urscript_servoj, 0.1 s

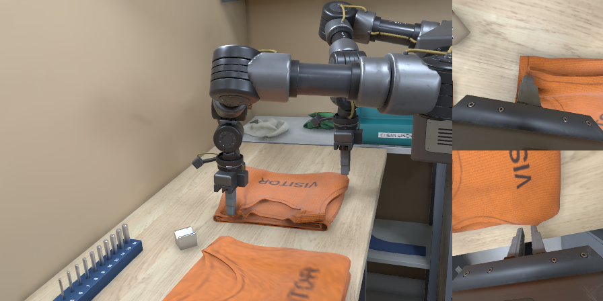R joints 106 -8 -108 121 -65 3 26, 335 14 984, 0 0 -100, 20 -98 0, 15. L joints 101 31 -123 95 -61 3 -15, 556 270 929, 6 1 -100, 20 -98 0, 0. Torso joints 788. Base. Camera -75 1183 1470, 54 -78 -32, -84 -54 -8
servoj([1.8450, -0.1344, -1.8795, 2.1139, -1.1350, 0.0583, 0.4502]) # right
rq_move(220) # right
servoj([1.7541, 0.5338, -2.1420, 1.6639, -1.0643, 0.0608, -0.2538]) # left
rq_move(255) # left
set_torso([0.788])
set_base([0.000, 0.000, 0.0000])

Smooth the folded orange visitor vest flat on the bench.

servoj([1.8459, -0.1348, -1.8786, 2.1143, -1.1352, 0.0591, 0.4512]) # right
servoj([1.7724, 0.5368, -2.1365, 1.6746, -1.0811, 0.0757, -0.2492]) # left
rq_move(254) # left
set_base([0.000, 0.000, -0.0002])
